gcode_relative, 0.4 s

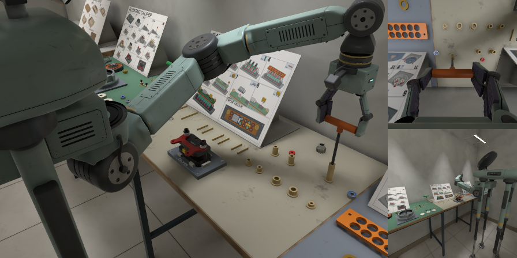R 734 -220 177, 0 0 -100, 0 100 0, 83. Base. Camera 86 -554 572, 48 71 -52, 81 -58 -5

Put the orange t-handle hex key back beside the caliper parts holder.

G91 G1 X-0.3 Y0.7 Z-10.5 A0.0 B0.0 C-0.5 S71.7
